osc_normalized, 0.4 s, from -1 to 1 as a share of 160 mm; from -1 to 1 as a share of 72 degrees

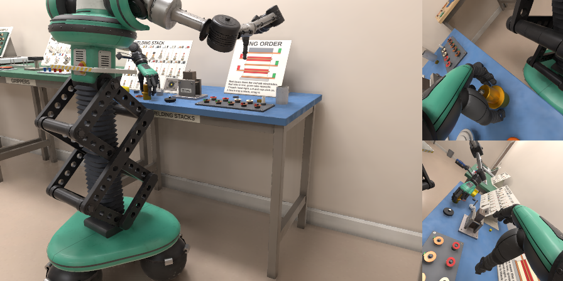R 463 -310 981, 0 43 -90, 0 90 43, 96, tips 15 -12 123, 21 106 124, 4 106 125, -13 107 122, -28 104 102. L 314 87 785, -1 0 -100, 17 98 -1, 55, tips 15 -12 124, 24 -82 125, 6 -82 125, -10 -40 66, -21 -39 60. Base. Camera -792 -1146 1049, 76 58 -30, 61 -79 -1

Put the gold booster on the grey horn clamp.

[0.000, 0.000, 0.000, 0.000, 0.000, 0.000, -1.00, 0.000, 0.000, 0.000, 0.000, 0.000, 0.000, 0.000, 0.000, 0.000, 0.000, 0.000, 0.000, 0.000, 0.000, 0.000, -0.002, -0.001, -0.035, 0.000, 0.000, 0.000, 0.08, 0.000, -0.033, 0.000, 0.000, 0.035, -0.001, 0.000, 0.030, 0.000, 0.000, 0.000, 0.000, 0.000, 0.000, 0.000, 0.000, 0.000, 0.000]
